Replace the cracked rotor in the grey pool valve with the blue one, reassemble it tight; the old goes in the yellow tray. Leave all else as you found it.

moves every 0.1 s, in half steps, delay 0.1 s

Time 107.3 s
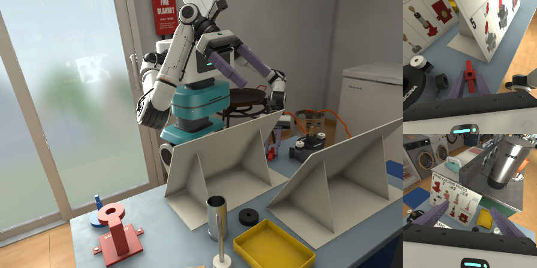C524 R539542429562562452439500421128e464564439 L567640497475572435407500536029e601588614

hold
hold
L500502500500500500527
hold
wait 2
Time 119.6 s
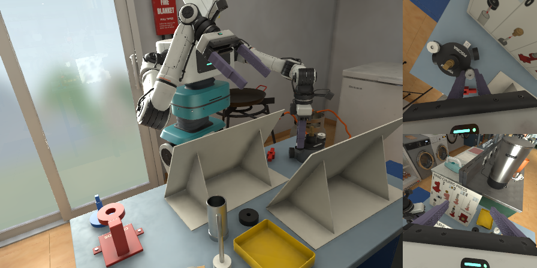C524 R539542429562562452439500421128e464564439 L592623484500600500486500401028e604564557

L499498498500392500500
L499498498500392500500
L499498498500396500510
L499498498500416500509
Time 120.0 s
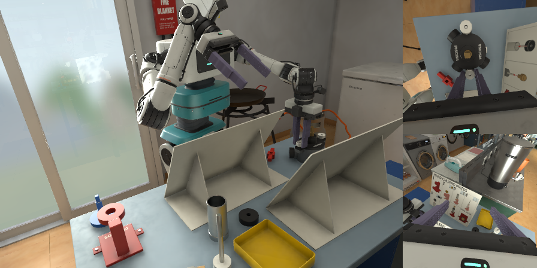C524 R539542429562562452439500421128e463564439 L592623484500600500563500423028e602568557

L499498498500444500500
L499498498500492500500
L500500500500538500500
L501502502500574500500
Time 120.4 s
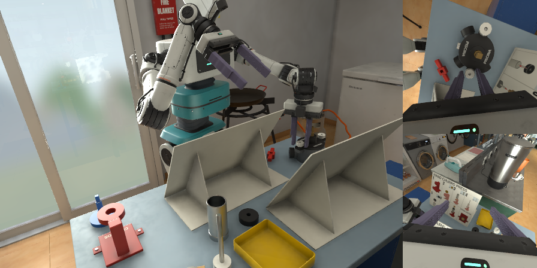C524 R539542429562562452439500421128e463564439 L591623483500600500580500441037e601570556

L501502502500598500500
L500500500500606500500
L501500502500608500500
L501500502500608500500
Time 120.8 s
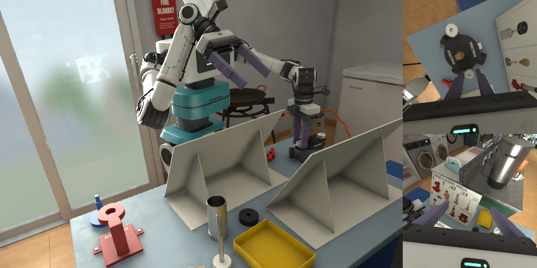C524 R539542429562562452439500421128e463564439 L591623484500600500520500402037e603567557

L500498500500608500500
L500500500500608500500
L500500500500606500500
L500500500500606500500
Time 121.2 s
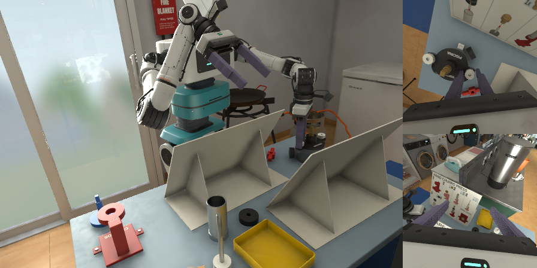C524 R539542429562562452439500421128e463564439 L592623484500600500441500419037e605563557

L500500500500608500500
L500500500500608500500
L500500500500608500500
L500500500500608500500
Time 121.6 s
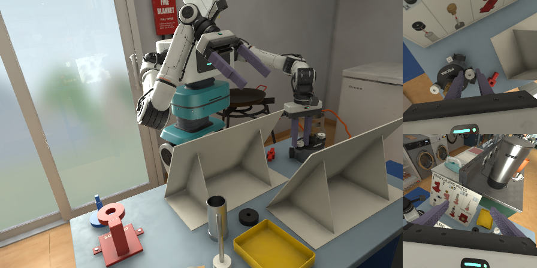C524 R539542429562562452439500421128e463564439 L592623484501600500401501489037e606560557

L500500500500608500500
L500500500501608502500e500500500
L500500500501608502500
L500500500500608500500
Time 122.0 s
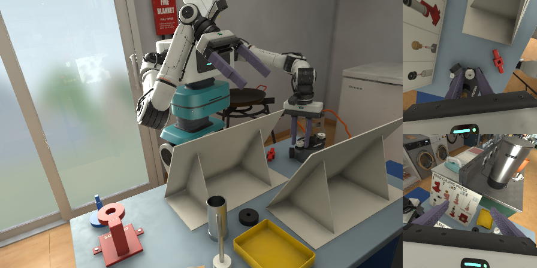C524 R539542429562562452439500421128e463564439 L592623484500600500425500566037e606558557

L500500500500606500500
L500500500500606500500
L500500500500608500500
L500500500500608500500
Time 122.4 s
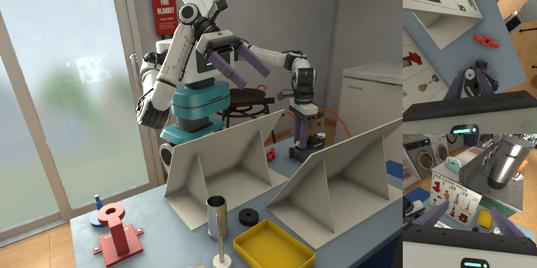C524 R539542429562562452439500421128e463564439 L592623484500600500498500600037e607556557

L500500500500608500500
L500498500500608500500
L500500500500608500500
L500500500502608499500
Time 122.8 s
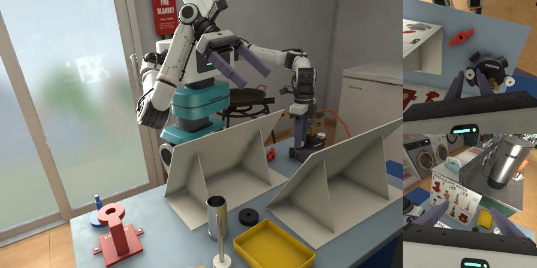C524 R539542429562562452439500421128e464564439 L591623484500600500573501569037e607554558

L500500500502604499485
L499500498500584500500
L500500500500560500500
L500500500500532500500
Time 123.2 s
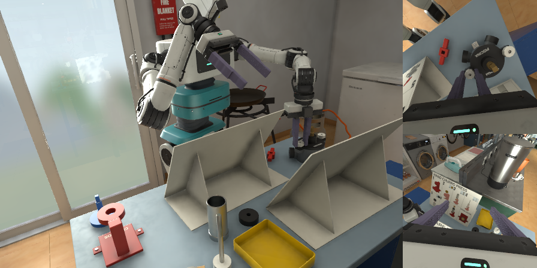C524 R539542429562562452439500421128e464564439 L592623484500600500600500506028e607553557

L500500500500510500500
hold
hold
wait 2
L500500500500476500500
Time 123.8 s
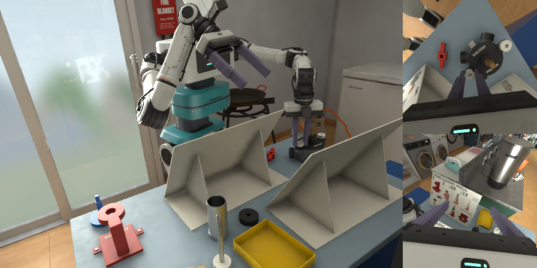C524 R539542429562562452439500421128e463564439 L592623484500600500600500496028e607552557

L500500500500450500500
L500500500500424500500
L500500500500404500500
L500500500500394500500
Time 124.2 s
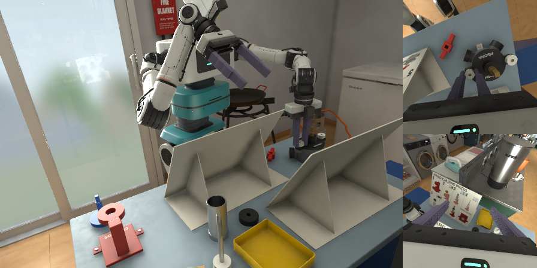C524 R539542429562562452439500421128e463564439 L592623484500600500591500540028e607553557

L500500500500392500500
L500500500500392500500
L500500500500392500500
L499500498500392500500
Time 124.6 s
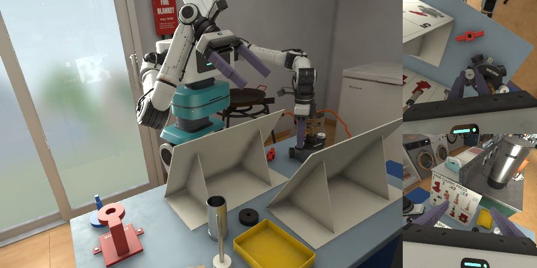C524 R539542429562562452439500421128e464564439 L592623484500600500532500595028e607554557

L499500498500392500500
L499500498499392498500
L499500498499392498500e496518502
L499500498500394500500
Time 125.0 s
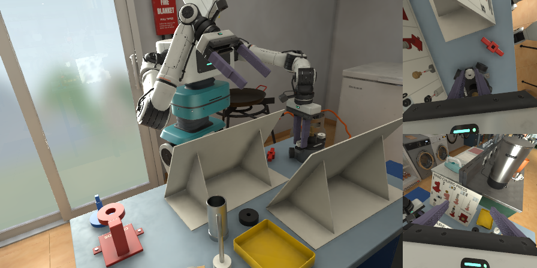C524 R539542429562562452439500421128e464564439 L592623484500600500452500588028e607556557

L499500498498392501500
L499500498498392501500
L499500498498392501500
L499500498499392498500
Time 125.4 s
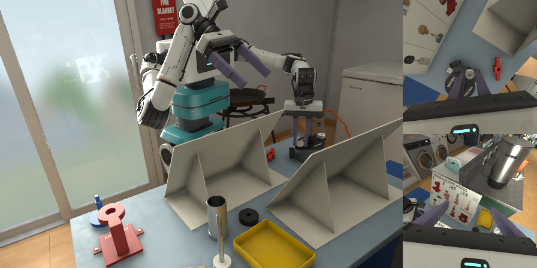C524 R539542429562562452439500421128e464564439 L592623484500600500403500524028e606559557

L499500498500392500500
L499498498498392501500
L499498498499392498500
L499498498500392500500
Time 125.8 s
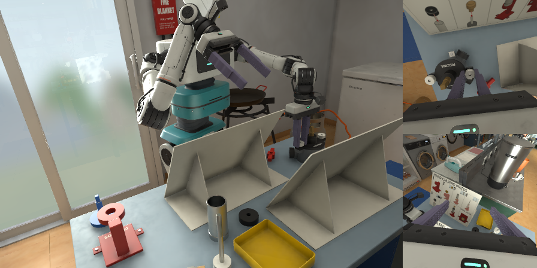C524 R539542429562562452439500421128e464564439 L592623484500600500417500444028e605562557

L499498498500392500500
L499498498499392498500
L499498498499392498500
L499498498500394500500
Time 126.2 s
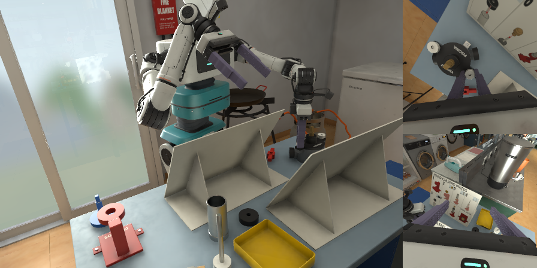C524 R539542429562562452439500421128e464564439 L592623484500600500485500401028e604564557

L500498500498392501500
L500498500500392500500
L500498500500396500510
L500498500500416500509
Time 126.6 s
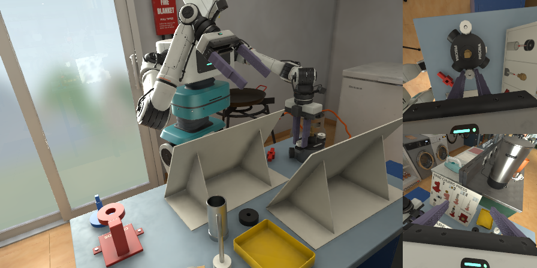C524 R539542429562562452439500421128e464564439 L592623484500600500563500422028e603567557

L500498500500444500500
L500500500500490500500
L500500500500536500500
L500500500500574500500
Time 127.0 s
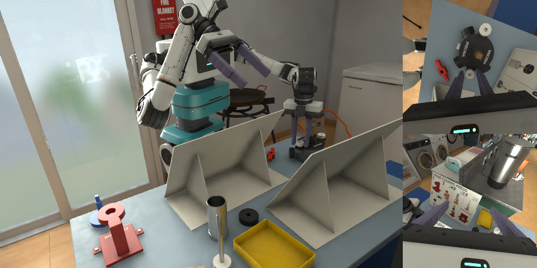C524 R539542429562562452439500421128e464564439 L592623484500600500580500441037e602569557

L500500500500598500500
L500500500500606500500e505490502
L501500502500608500500
L500500500500608500500
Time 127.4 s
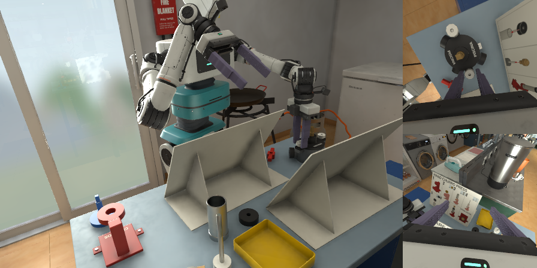C524 R539542429562562452439500421128e463564439 L592623484500600500530500404037e603566557

L500500500500608500500
L500500500500608500500
L500500500500608500500
L500500500500608500500
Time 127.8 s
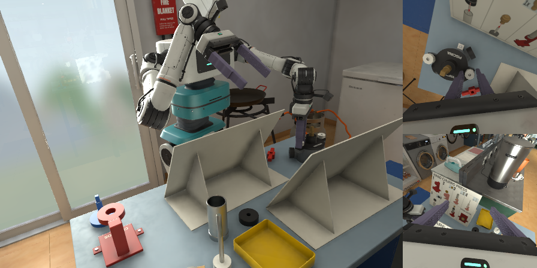C524 R539542429562562452439500421128e464564439 L592623484500600500440500420037e605563557

L500500500500606500500
L500500500500606500500
L500500500500608500500
L500500500500608500500
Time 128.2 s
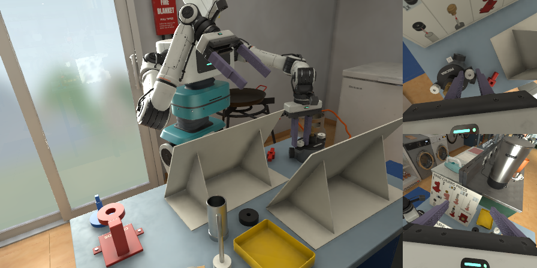C524 R539542429562562452439500421128e464564439 L591623484500600500401500489037e606560557

L500500500500608500500
L500500500500608500500
L500500500500608500500
L500500500502608499500
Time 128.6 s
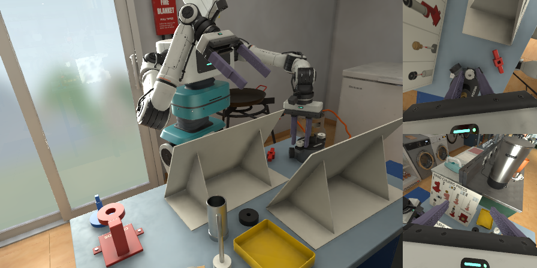C524 R539542429562562452439500421128e464564439 L591623484500600499419500558037e607557558

L500500500502608499500
L500500500500608500500
L500500500501606502500
L500498500501606502500
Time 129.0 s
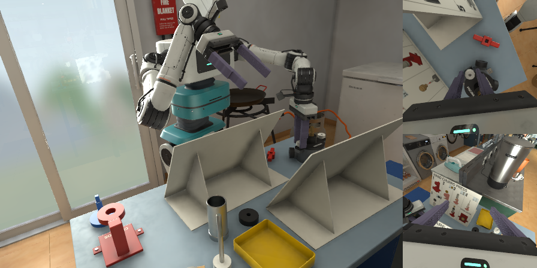C524 R539542429562562452439500421128e464564439 L592623484500600500499500600037e607555557

L500500500500608500500
L500500500500608500500
L500500500500608500500
L500500500500608500500
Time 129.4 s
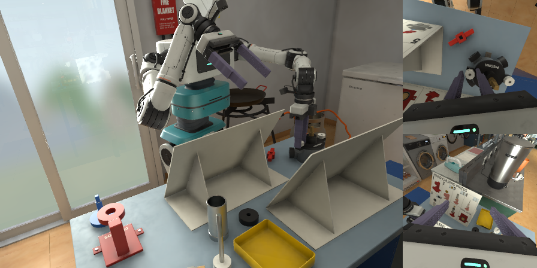C524 R539542429562562452439500421128e464564439 L592623484500600500573500569037e607553557

L500500500500604500485
L500500500500584500500
L500500500500560500500
L500500500500534500500
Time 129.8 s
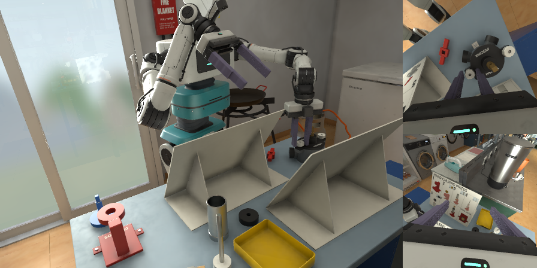C524 R539542429562562452439500421128e464564439 L592623484500600500600500505035e607552557

hold
hold
L500500500500500500493
L500500500500500500504
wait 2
L500500500500476500500
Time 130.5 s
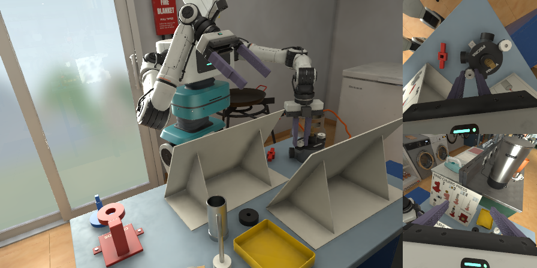C524 R539542429562562452439500421128e464564439 L592623484500600500600500496029e607552557

L500500500500450500500
L500500500500424500500
L500500500500402500500
L500500500500394500500e498514501
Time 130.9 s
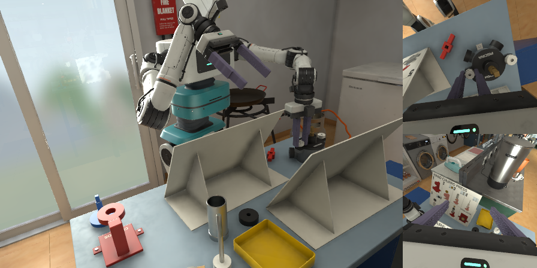C524 R539542429562562452439500421128e464564439 L592623484500600500592500540029e607552557

L500500500500392500500
L500500500500392500500
L500500500500392500500
L500500500500392500500
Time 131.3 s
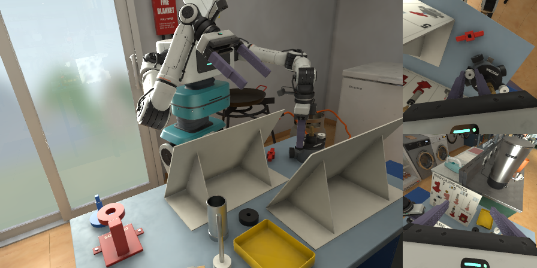C524 R539542429562562452439500421128e464564439 L592623484500600500532500595029e607555557

L499500498500392500500
L499500498500392500500
L499500498500392500500
L499500498500392500500
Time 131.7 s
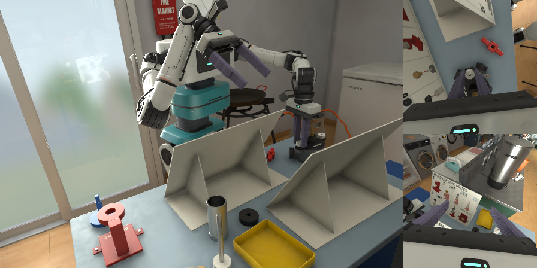C524 R539542429562562452439500421128e464564439 L592623484500600500452500588029e607556558

L499500498500392500500
L499500498500392500500
L499500498500392500500
L499500498500392500500
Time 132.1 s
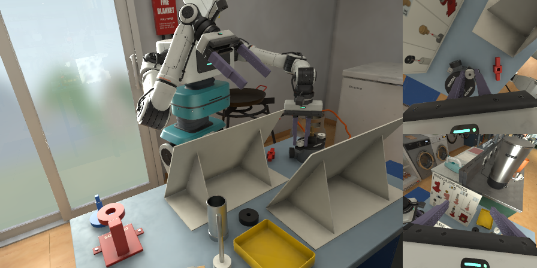C524 R539542429562562452439500421128e464564439 L592623484500600500403500524029e606558557

L499500498500392500500
L499500498500392500500e494520501
L499500498500392500500
L499500498500392500500
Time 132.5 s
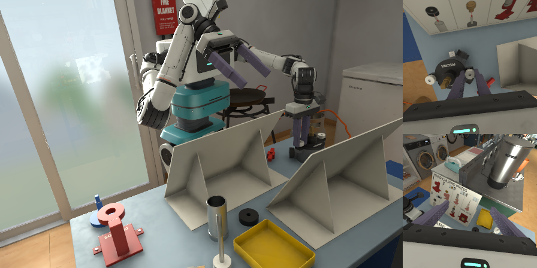C524 R539542429562562452439500421128e464564439 L592623484500600500417500444029e605561557

L499500498499392498500
L499500498499392498500
L499500498500394500500
L499500498500394500500
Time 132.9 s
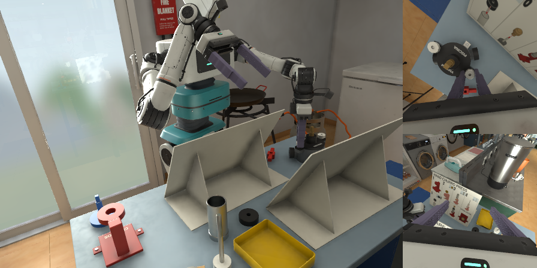C524 R539542429562562452439500421128e463564439 L592623484500600500485500401029e604564557

L500500500500392500500
L500500500500392500500
L500500500500396500510
L500500500500414500508
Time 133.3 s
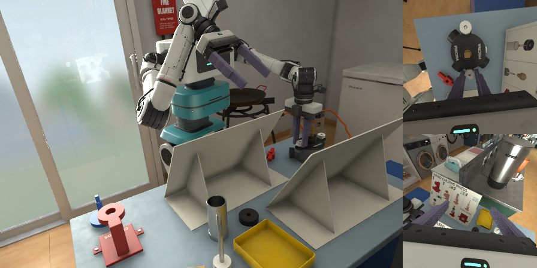C524 R539542429562562452439500421128e463564439 L592623484500600500562500422029e603567557

L500500500500442500500
L500500500500490500500
L500500500500538500500
L500500500500576500500
